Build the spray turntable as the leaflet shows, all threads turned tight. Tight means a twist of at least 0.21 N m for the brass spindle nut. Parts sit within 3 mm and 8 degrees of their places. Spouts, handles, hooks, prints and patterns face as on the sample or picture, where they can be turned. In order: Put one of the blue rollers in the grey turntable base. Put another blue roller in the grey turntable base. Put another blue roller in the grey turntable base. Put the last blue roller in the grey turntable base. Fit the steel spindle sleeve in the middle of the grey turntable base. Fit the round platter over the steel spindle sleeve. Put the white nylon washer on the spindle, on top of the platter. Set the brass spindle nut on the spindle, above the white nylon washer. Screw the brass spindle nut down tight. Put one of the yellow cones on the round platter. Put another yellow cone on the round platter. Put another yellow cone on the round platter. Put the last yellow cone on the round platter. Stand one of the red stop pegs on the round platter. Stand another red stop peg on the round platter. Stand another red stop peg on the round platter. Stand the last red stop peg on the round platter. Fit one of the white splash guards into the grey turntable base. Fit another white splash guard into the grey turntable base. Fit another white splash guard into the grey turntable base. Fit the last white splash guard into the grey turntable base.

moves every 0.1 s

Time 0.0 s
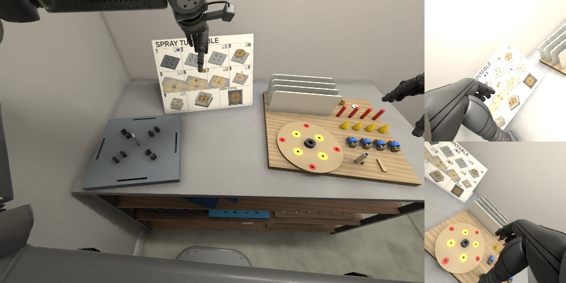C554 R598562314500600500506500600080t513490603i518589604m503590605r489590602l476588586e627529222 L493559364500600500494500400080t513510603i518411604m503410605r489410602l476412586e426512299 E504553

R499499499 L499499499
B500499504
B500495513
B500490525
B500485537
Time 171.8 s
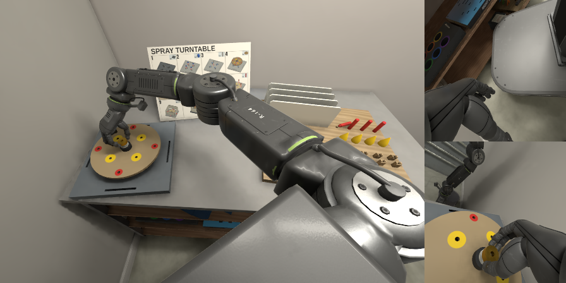C553 R423615337500600500435500424024t513521604i520557605m505557605r492534555l482533550e502562327 L440738207487589455475453415080t513510603i518411604m503410605r489410602l476412586e416618195 E468552

Rt501510497i499495498m500495497r500500498l501500498
Rt501515496i499492498m500492497
Rr500500498
R501499500500502500500r500500498l501500498
R501499500500507500500m499492498r500500498
R502499500501523500500r500500498l500500498
R502499500501542500500r500500498l500500498e539485522
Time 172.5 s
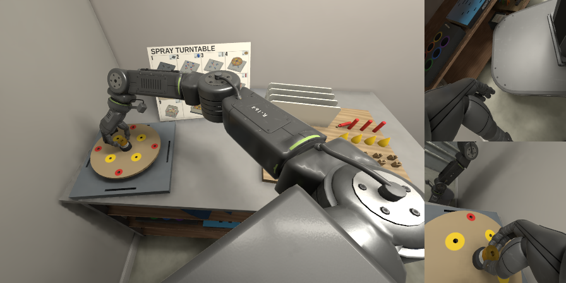C553 R422615337501600501425501434022t513522604i520556605m505557605r492534551l483533546e505562329 L440738207487589455475454415080t513510603i518411604m503410605r489410602l476412586e416618195 E468552

R502499500501557500500
R502499500500563501500r499500498l500500498
R502499500499563503500
R502499499499560503500
R503500499499557502500t499514496r500501498l500501499e492462493
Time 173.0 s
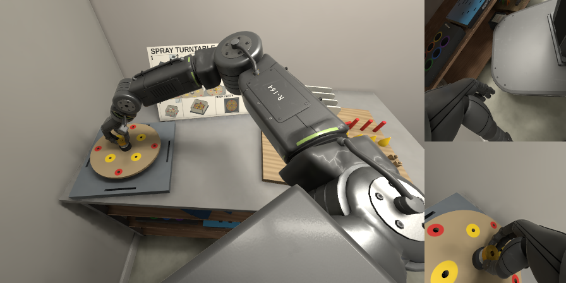C553 R422614337502600501401502513022t514522604i520556605m505556605r491534549l482533544e515546334 L440738207487589455475453415080t513510603i518411604m503410605r489410602l476412586e416618195 E468552

R502499499500559502500e486481492
R502499500501564502500
R501499501502569502500
R501499501502571502500e459503479
R501499501502572501500e452504472
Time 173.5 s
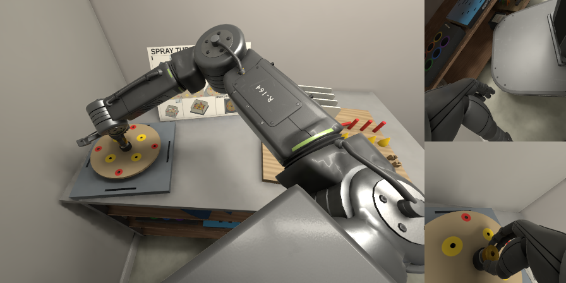C553 R422615337501600499449501586022t513522604i520556605m505556605r492535547l482534543e506542329 L440738207487589455475454415080t513510603i518411604m503410605r489410602l476412586e416619195 E468552

R502499501502572500500
R503500500501572499500e445502456
R503500499501569499500e440494442
R502498499502551500500e452491448
R501497499502529501500m500495498r500501499l500501499
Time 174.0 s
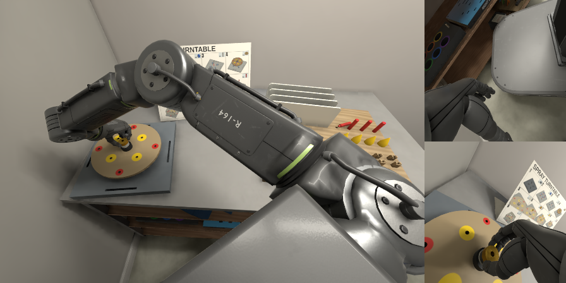C553 R423615338501600500535500594022t513521604i520555605m505555605r492535547l482534543e486541312 L440738207487589455475454415080t513510603i518411604m503410605r489410602l476412586e417619195 E468552

hold
hold
hold
hold
R502499499500498500500t500509498i499497499m500497499
R502499499500494500500t500501500i500499500m500499500
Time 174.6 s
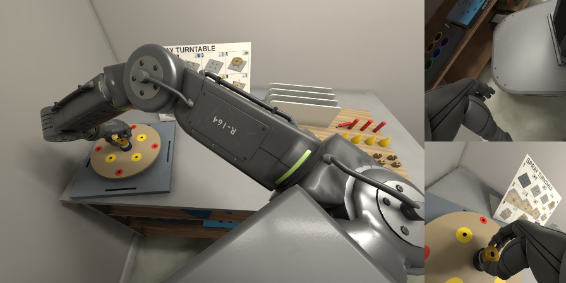C553 R423615337501600500541499591022t512521604i520555605m505556605r492536547l482535543e483541308 L440738207487589455475454415080t513510603i518411604m503410605r489410602l476412586e417618195 E468552

R502499499500485500500t500499500i500501500m500501500e511496512
R502499499500473500500t500498500i500501500m500501500e521496523
R502500499499458500500t499498500i500502500m500502500e534501537
R501500500499446500500t499498500i500502500m500503500e546505544
R501499500499438501500t500495500i500506500m500506500r500499503l500500501e551505544
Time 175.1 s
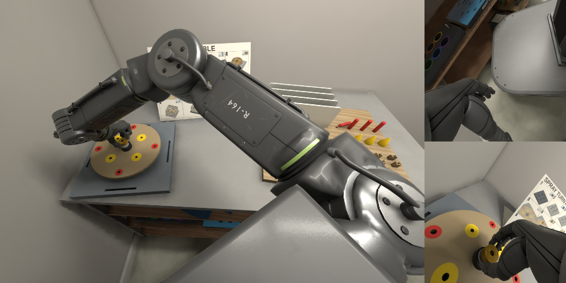C553 R423615337501600500509500600027t512518604i521558606m505558606r492536547l482535543e492540318 L440738207487589455475454415080t513510603i518411604m503410605r489410602l476412586e417618195 E468552

R500498499500435501500t500497500l501498505e554511541
R501498498500434501500r500499506l500499503
R501498499500433501500i499501500r500500504l500499504
R502499499499434501500r500500502l500499503
R502499500499435501500r500500502l501499503
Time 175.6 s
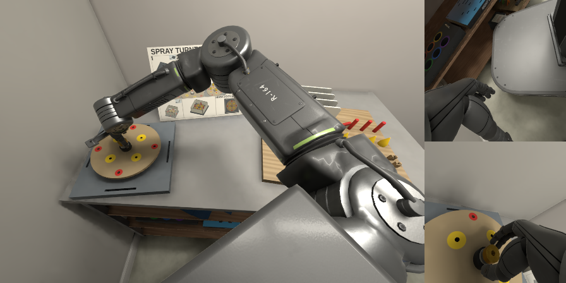C553 R423615337502600500421502561036t512515604i520563605m505564606r492534552l482533548e510543331 L440738207487589455475453415080t513510603i518411604m503410605r489410602l476412586e416619195 E468552

R501498500499437502500
R500498501500440503500r500500502
R500498502500440503500l500500501
R500499502499438502500
R500499501498435502500r500499501
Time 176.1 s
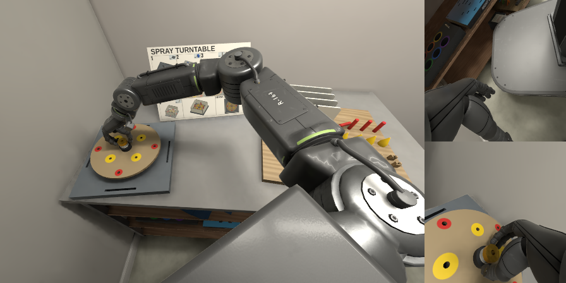C553 R423615337503600501402503481036t512515604i520563605m505564606r492534555l482533550e516555334 L440738207487589455475453415080t513510603i518411604m503410605r489410602l476412586e416619195 E468552

R500500499498433502500e452528477
R501499497498445502500
R501498496499465503500
hold
R502499499500494501500
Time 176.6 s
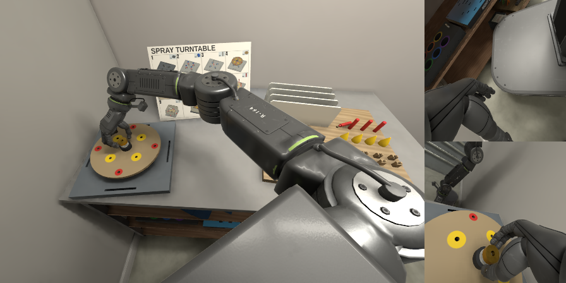C553 R423615337500600500434500425036t512515604i520563605m505564606r492533556l482533550e503562327 L440738207487589455475454415080t513510603i518411604m503410605r489410602l476412586e416618195 E468552

hold
hold
hold
R501499499t500503500i500496500m500496500
Rt500505500i500495500m500494500
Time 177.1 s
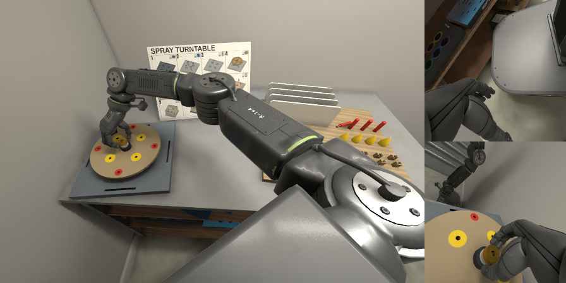C553 R423615337500600500436500423036t512515604i520563606m505563606r492533556l482533550e502562327 L440738207487589455475453415080t513510603i518411604m503410605r489410602l476412586e416618194 E468552

Rt500505500i500494500
Rt500504500i500494500m500494500
Rt500504500i500494500m501494500
Rt500504500i500499499m501499499
Rt500504499i500497499m500497498
Rt501510497i499494498m499495497r500501498l500500498
Rt501514496i499491498m499492497r500500497l501500498
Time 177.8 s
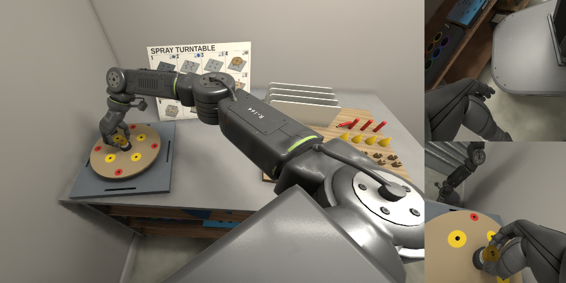C553 R422615337500600500436500424024t513521604i520557605m505557605r492533555l482533550e502562327 L440738207487589455475453415080t513510603i518411604m503410605r489410602l476412586e416618195 E468552

Rm500492497
R502499499500501500500i499491498r500500498l501500498
R502499500500504500500r500500498
R502499500500512500500t502514497m500493498r500500498l500500498
R503499500501531500500
R502499500501549500500r500500498l500500498e543480522
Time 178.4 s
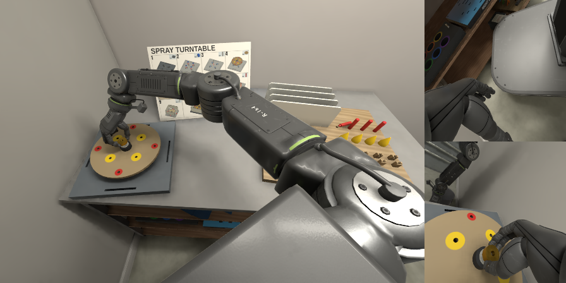C553 R423615337501600500426501433022t512522604i520556606m505556605r492533551l483533546e506561329 L440738207487589455475454415080t513510603i518411604m503410605r489410602l476412586e416618195 E468552

R503499500501560500500
R502499499500563502500e524449510
R502499498499561503500t501513496i498490497r500501498l500501499e505436498
R503499498499557503500e490441490
R503500498499555502500e488465490
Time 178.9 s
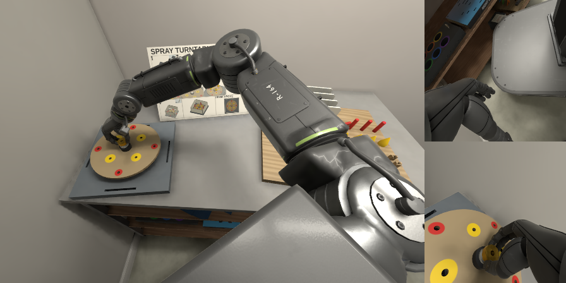C553 R422615337502600502400502502021t512522604i521556605m505555605r492534549l482533544e514542333 L440738207487589455475453415080t513510603i518411604m503410605r489410602l476412586e416619195 E468552

R502499499499560502500e488495494
R502499499500565502500t504513496r499501499l500501499e482512494
R501498500502570502500
R501498500502572501500e458511479
R501498500502572501500e452508472
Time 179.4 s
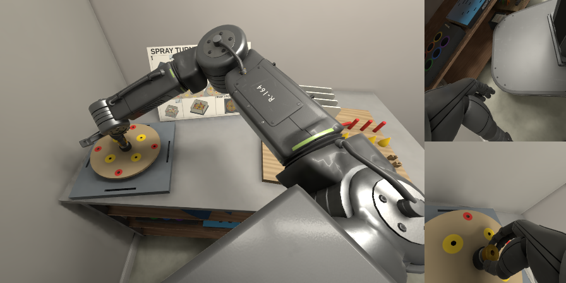C553 R423615337501600499445501584021t513522604i520556605m505555605r491535547l482535543e505542328 L440738207487589455475453415080t513510603i518411604m503410605r489410602l476412586e416618195 E468552

R501499499502572500500e448507464
R502500499501572499500e441497450
R502499498501565499500e441491441
R501497498501545500500i499493498m500496499r500501499
R500497498501525501500
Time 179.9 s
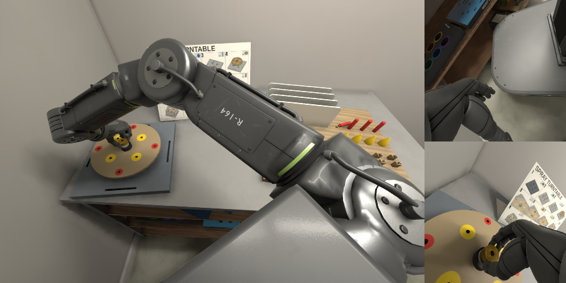C553 R423616338501600500527500596021t513520604i520555605m505554605r491535547l482535543e485541311 L440738207487589455475454415080t513510603i518411604m503410605r489410602l476412586e416618195 E468552

hold
hold
R501498499
Rt504514497
R501498499500499500500t502506499i499497499m500498499
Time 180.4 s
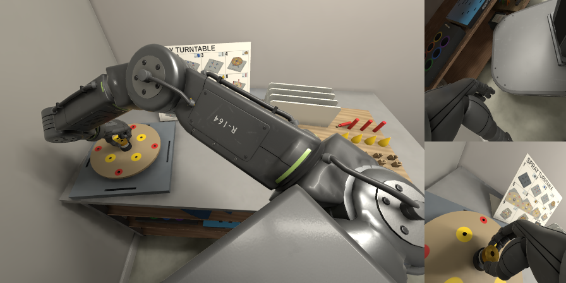C553 R423615337500600501541499591021t512521604i520555605m505555605r491536547l482535543e483541308 L440738207487589455475454415080t513510603i518411604m503410605r489410602l476412586e416618195 E468552

R501498499500496500500t500499500i500501500m500501500
R501499499499488499500t500499500
R501499499499477499500t500499500i500502500m500502500e515495517
R501500499499463499500t500498500i500502500m500502500e530498531
R501500499499450500500t500496500i500504500m500504500e543505543
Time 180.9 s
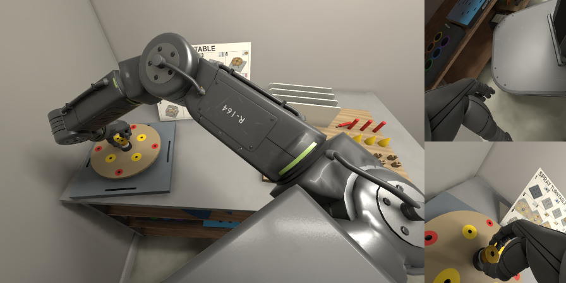C553 R423615337501600500520499598026t511518604i520558605m505557606r491536547l482535543e487539313 L440738207487589455475454415080t513510603i518411604m503410605r489410602l476412586e417618195 E468552

R501499499499441501500t501495500i500506500m500508499r500499503l500500501e550507545
R501498499499436501500t501498500m500506500l500498505e553509542
R501498498500434501500m500503500r500499506l500499504
R501498498500433501500r500499503l500499502
R502499499500433501500l500500501
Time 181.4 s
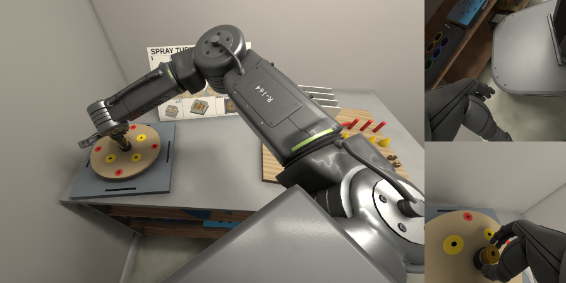C553 R422615337502600500438501578036t512515604i520564605m505564605r492534552l481533547e506542329 L440738207487589455475453415080t513510603i518411604m503410605r489410602l476412586e416619195 E468552

R502499499499434501500r500500502l500500501
R502499500499436501500
R501498501499439502500l501500501
R500498502499440502500r500500502l501500501
R500499502499438502500
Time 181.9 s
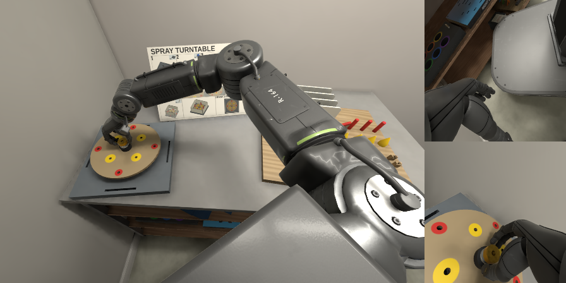C553 R423615337503600501400503493036t512515604i520564605m505564605r492534555l482533549e516550334 L440738207487589455475453415080t513510603i518411604m503410605r489410602l476412586e416619195 E468552

R501500501498435502500l500500501
R501500499498433502500e460534479
R501499497498442503500
R500499496498461503500l500500501
hold
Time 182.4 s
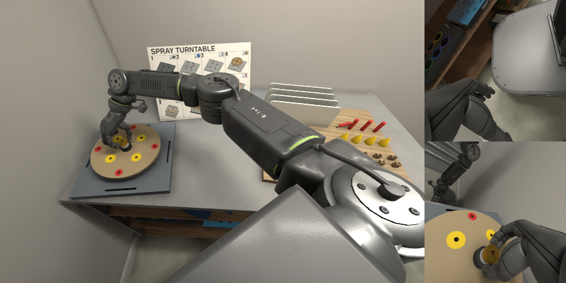C553 R423615337500600500433500426036t512515604i520564605m505564605r492534555l482533550e505563328 L440738207487589455475454415080t513510603i518411604m503410605r489410602l476412586e417619195 E468552

R502499498
hold
hold
Rt500502500i500498500m500498500
Rt500505500i500495500m500495500
Rm500495500
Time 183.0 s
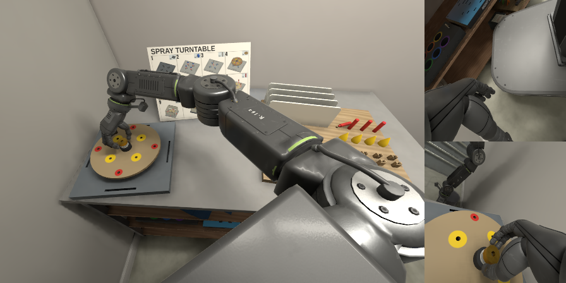C553 R423615337500600500435500424032t512517604i520562605m505562605r492534555l482533550e502563327 L440738207487589455475453415080t513510603i518411604m503410605r489410602l476412586e416619195 E468552

Rt500504500i500495500m500495500
Rt500503500i500495500m500495500
Rt500498500i500495500m500495500
Rt500498500i499495500m500499500
Rt501505499i499498499m500498498
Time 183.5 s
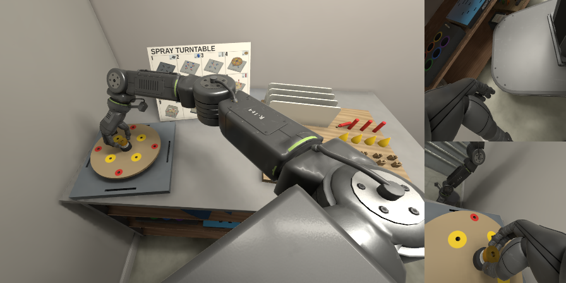C553 R423615337500600500435500424025t512518604i520555606m505557606r492534555l482533550e502563327 L440738207487589455475454415080t513510603i518411604m503410605r489410602l476412586e417619195 E468552

Rt501511498i499496498m500495497r500500498l501500498
Rt501511498i499496498
Ri499495499r500500497
R501499500500503500500l501500498
R501499500501509500500r500500498e510496506
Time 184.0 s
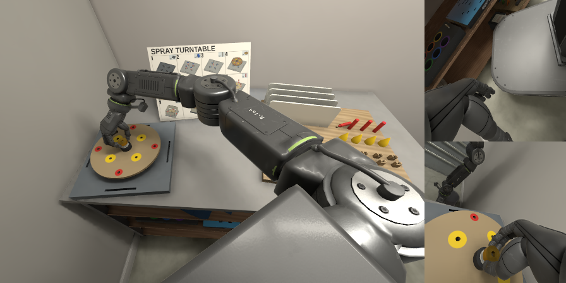C553 R423615337500600500434500425022t513521604i520555605m505556605r492534552l483533547e503563327 L440738207487589455475454415080t513510603i518411604m503410605r489410602l476412586e416619195 E468552

R502499501501527500500r500500498l500500498
R502499501501546500500e542481522
R502499501500559500500t500511497i499493498m500494498r500500498l500500498
R502499500500564502500t499513497i499492498m500492498r500500498e527451512
R502499499499562503500r500500498l500501498 Le497501500
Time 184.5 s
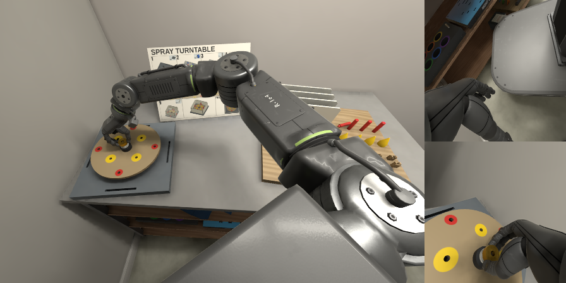C553 R422615337502600502402503482022t514521604i520555605m506556605r492534549l482533545e514554334 L440738207487589455475454415080t513510603i518411604m503410605r489410602l476412586e417618195 E468552

R503499499499558503500r500501498e492438491
R503500499499555502500e488460490
R503500500500558502500l500501499e488488493
R502499500500564502500e484512495
R502499501501569502500t503512497m499491497r500501499
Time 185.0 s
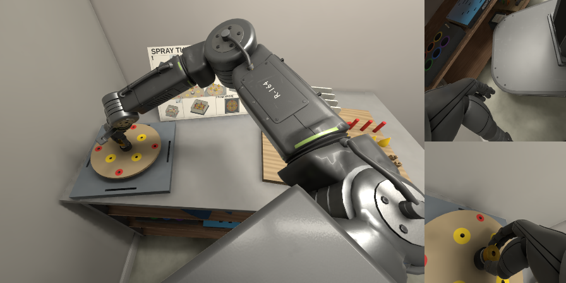C553 R423615337502600499415502553021t511522604i521556605m506557605r492535548l482535543e511540331 L440738207487589455475454415080t513510603i518411604m503410605r489410602l476412586e417618195 E468552

R502499501502572502500e461511481
R502499501502572501500e451506472
R502499500502572500500
R503500499501572499500e442499453
R503500499501568499500e440492441
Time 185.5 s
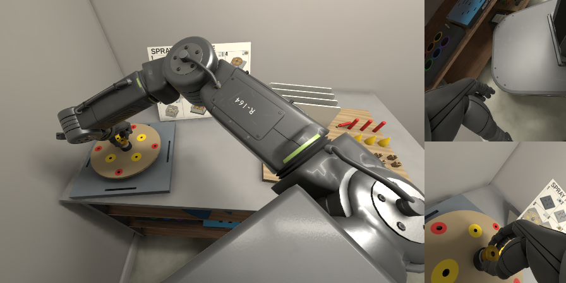C553 R423616338501600499509501600022t514520604i520555605m505555605r492536547l482535543e494544321 L440738207487589455475454415080t513510603i518411604m503410605r489410602l476412586e416618195 E468552

R502498499502549500500t499514496m500494498r499501500e453490449
R501497499502527501500
hold
R502498499
hold
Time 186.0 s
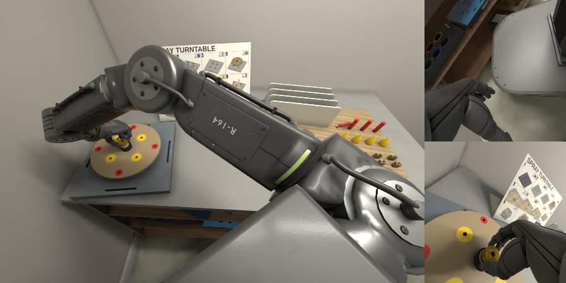C553 R423616337501600500541499591022t513520604i520555605m505555605r491536547l482535543e483541308 L440738207487589455475453415080t513510603i518411604m503410605r489410602l476412586e417619195 E468552

hold
R502498499500498500500t500507499i499497499m500497499
R502499499500494500500t500499500i500499500m500499500
R503499499500485500500i500501500m500501500e512496513
R502499499499473500500t500498500i500501500m500502500e521497524
R502500499499458500500t500498500i500502500m500502500e534501537
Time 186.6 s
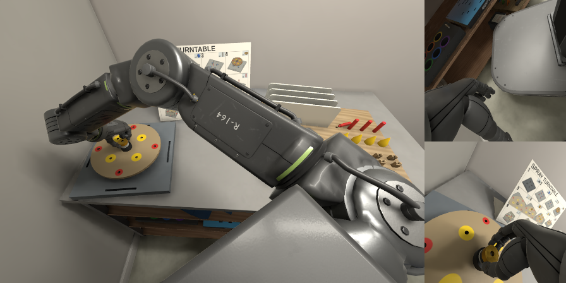C553 R423616337501600501528499596026t513518604i521557606m506557606r491536547l482535543e485540311 L440738207487589455475454415080t513510603i518411604m503410605r489410602l476412586e417619195 E468552

R501499500499446500500t500498500i500502500m500503500e545506544
R501498500499438501500t500496500i499507500m500506500r500498502l500499502
R501498499499435501500t500498500r500499502l501498503e554511541
R501498498500434501500r500498505l501498505
R501499499500433501500i500501500r500500504l500500503
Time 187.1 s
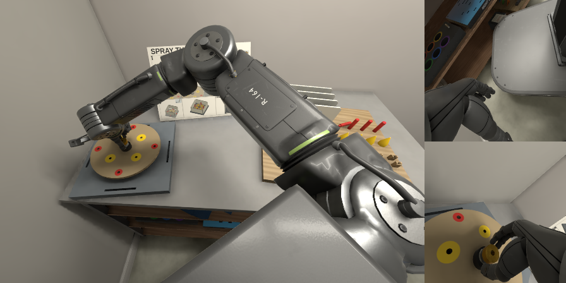C553 R423615337502600500449501586036t513515604i520564606m506563606r491535550l482533546e504542328 L440738207487589455475453415080t513510603i518411604m503410605r489410602l476412586e416618195 E468552

R502499499500434501500r500500502l500500503
R502499500499435501500r500500502
R501498500499438502500l501499502
R500498501499441503500r500500502l500500501
R500498502499441503500l500500501
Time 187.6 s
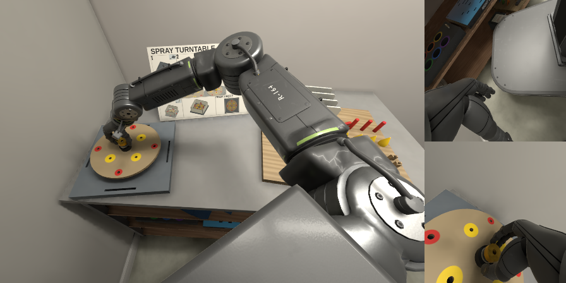C553 R423616337503600500402503522036t513515604i520564606m506564606r491534554l482533549e516547334 L440738207487589455475453415080t513510603i518411604m503410605r489410602l476412586e416618195 E468552

R500499502499439502500r500500501
R500499500499436502500
R500500499498433502500e454527477
R501499497498444502500
R500498497498463502500
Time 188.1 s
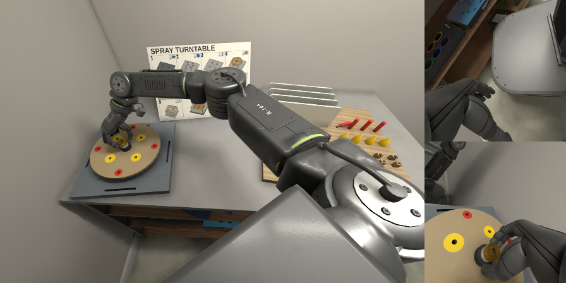C553 R423616338502600500425502434036t513515604i520564606m506564606r491534555l482533550e506561329 L440738207487589455475453415080t513510603i518411604m503410605r489410602l476412586e416618194 E468552

R501498497
hold
hold
hold
hold
Rt500503500i500496500m500496500
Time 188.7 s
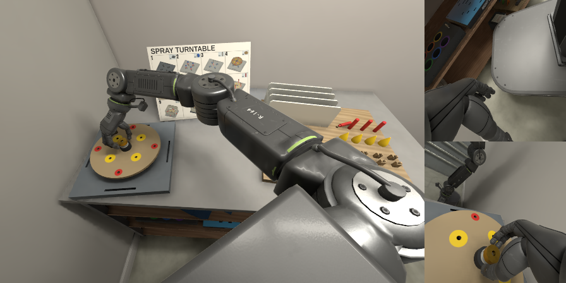C553 R423615337501600500436500423036t513515604i520564606m506564606r491534555l482533550e502562326 L440738207487589455475453415080t513510603i518411604m503410605r489410602l476412586e416618195 E468552

Rt500505500i500494500m500494500
Ri500494500m500494500
Rt499504500i500494500m500494500
Rt499504500i500498499m500499499
Rt500504500
R502499500t500504499i499495499m500496498
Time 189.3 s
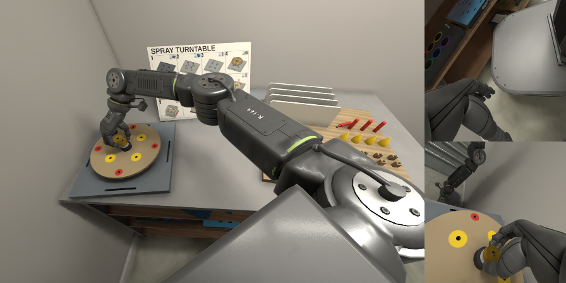C553 R423615337501600500436500423025t513521605i520558605m506559605r491534555l482533550e502562327 L440738207487589455475454415080t513510603i518411604m503410605r489410602l476412586e416618195 E468552

Rt501509498i499492499m499492498r500500498l501500498
R502499500500501501500t501513496i499489498m499489497
R502499500501504501500m499491497r500500498
R502499500501511500500t501514496m500491497r500500498l501500498
R502499500501529500500r500500498
R502499500501547500500r500500498l500500498e540484522
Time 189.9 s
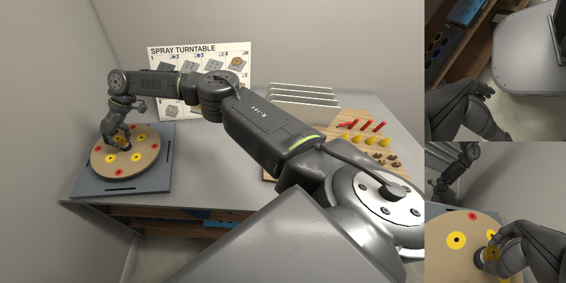C553 R423615337501600501427501432022t512522604i521556606m505556605r491534552l483533547e506561329 L440738207487589455475454415080t513510603i518411604m503410605r489410602l476412586e416618195 E468552

R502499500500559501500 Le501500500
R502499499500564502500t502514496i498490497m500493498r500500498l500500498
R503498499499561503500e506438500
R503498498499556503500e490438490
R504499498499553502500m500494498r500501498l500501498e488461490
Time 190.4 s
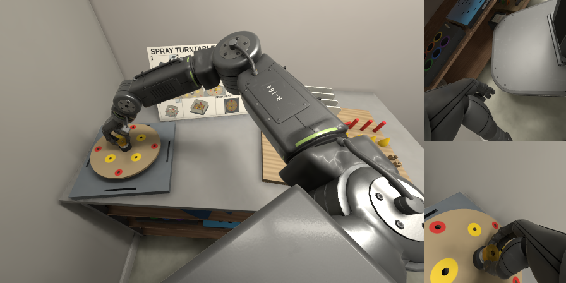C553 R422616337502600501400501508021t512522604i521556606m505555605r492534549l482533545e514543333 L440738207487589455475453415080t513510603i518411604m503410605r489410602l476412586e416618194 E468552

R503499498499557501500e488489493
R502498499500564502500e484512495
R502498500502569502500t505513497i497489497m500492497r500501499l500501499
R501498500502571502500e463512482
R501498500502572501500e452505472
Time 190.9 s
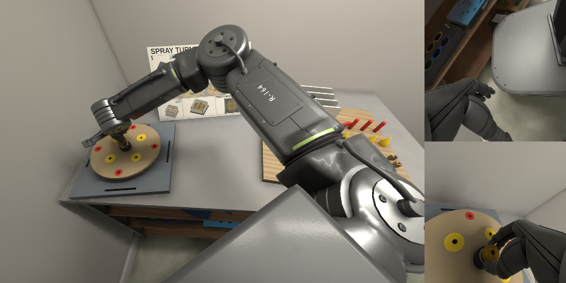C553 R423616337501600499442501581021t513522604i521556606m505556605r492536547l482535543e506543329 L440738207487589455475453415080t513510603i518411604m503410605r489410602l476412586e416618194 E468552

R501498499502572500500
R502499498501572499500i498490497m500495498e441499453
R503499498501569499500e440493442
R501497498501550500500e453490449
hold
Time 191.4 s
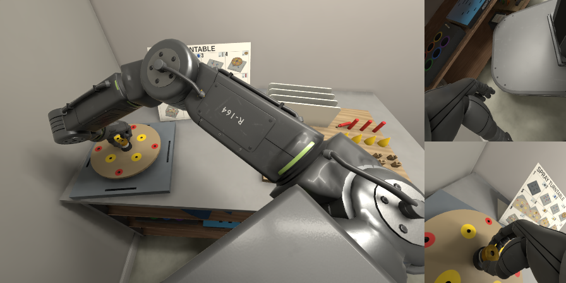C553 R423616338501600500531500595021t514521604i520555605m506554605r492536547l482535543e485541312 L440738207487589455475454415080t513510603i518411604m503410605r489410602l476412586e417619195 E468552

Rt501516495m500496499
R501497499500504500500
hold
hold
Rt504515496
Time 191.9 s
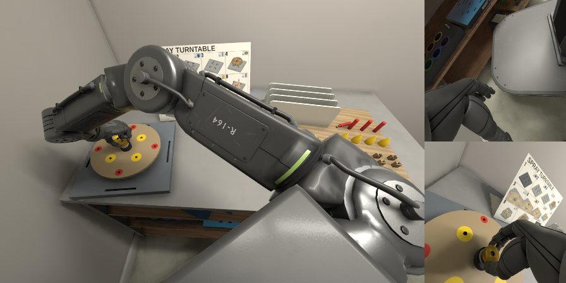C553 R423616337501600500541500591021t512521604i520555606m506555605r492536547l482535543e483541308 L440738207487589455475453415080t513510603i518411604m503410605r489410602l476412586e417618195 E468552

R502498499500499500500t502508498i499495499m500497499
R502498499500497500500t500499500i500499500m500499500
R502498500500490500500i500501500m500501500e507498509
R501498500500480500500t500499500i500501500m500502500e515498518
R501499500500466500500t500498500i500502500m500502500e527499530
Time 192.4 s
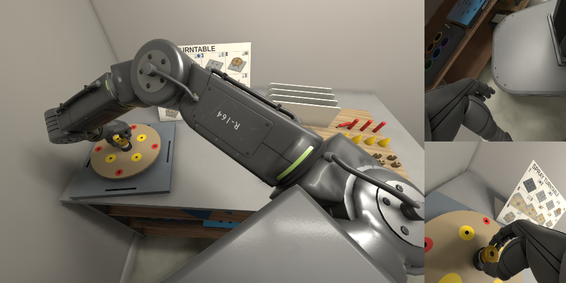C553 R423616337501600500528499596026t512519604i520558606m506557606r492536547l482535543e485540310 L440738207487589455475454415080t513510603i518411604m503410605r489410602l476412586e417619195 E468552

R501500499500452500500t500497500i500503500m500503500e539504540
R501500499499442501500t500495500i500506499m500507499r500500502l500500502e548506544
R501499499499437501500m500506499r500499503l500499502e553507542
R501498499499435501500t501498500m500503500r500498504l501498505e554512538
R502498499500434501500t501500500i500501500r500499505l500499503
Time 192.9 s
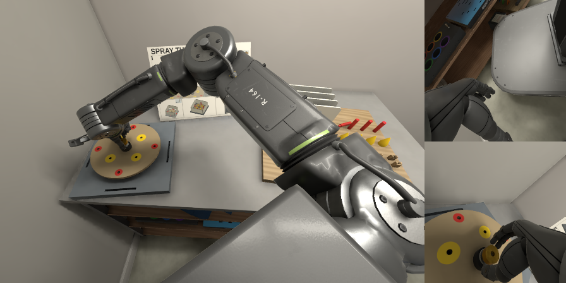C553 R422615337502600500449501586036t512514604i520564605m506564605r492534551l482533546e502542326 L440738207487589455475453415080t513510603i518411604m503410605r489410602l476412586e416618195 E468552

R502499499500433501500r500500503l500500502e544508524
R502499499500433501500r500501503l500500501
R502499500499435501500r500500502l501500501
R501499501499438502500l500500501
R500499502499440502500l500500501
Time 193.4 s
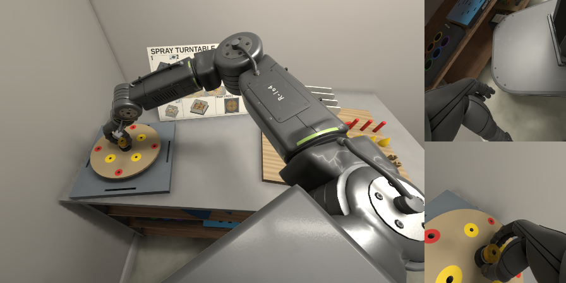C553 R423616337503600501401503512036t512515604i520564605m506563605r492534555l482533548e515546334 L440738207487589455475453415080t513510603i518411604m503410605r489410602l476412586e416618195 E468552

R500499501499438503500l500500501
R501499501499436502500r500500501l500500501
R501500499498433502500e463534481
R501500498498439502500
R500499496498457502500l501500501
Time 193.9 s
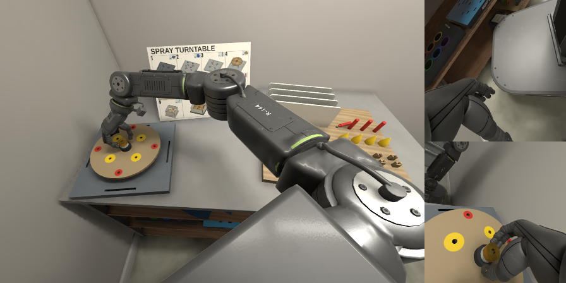C553 R423616338501600500426501433036t512515604i520564605m506563605r492534556l482533549e508562330 L440738207487589455475453415080t513510603i518411604m503410605r489410602l476412586e416618194 E468552

R501498497499477502500
hold
R502499499
hold
Rt500501500i500499500m500498500
Rt500505500i500495500m500495500
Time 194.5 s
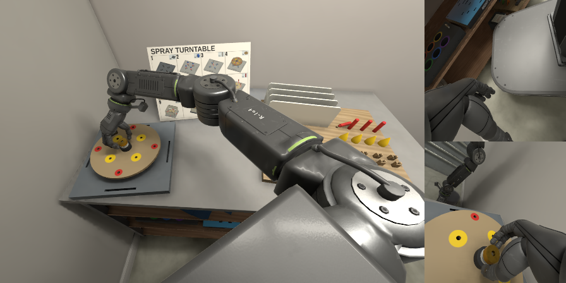C553 R423616337500600500435500424035t512515604i520563605m506563605r492534556l482533550e502563327 L440738207487589455475453415080t513510603i518411604m503410605r489410602l476412586e416618194 E468552

Rm500495500
Rt500504500i500496500m500495500
Rt500504500i500496500m500495500
Ri500496500m500494500
Rt500499500i500495500m500500499
Rt500503500i500499500m500497499
Rt501509498i499497499m499495498r500500498l500500499
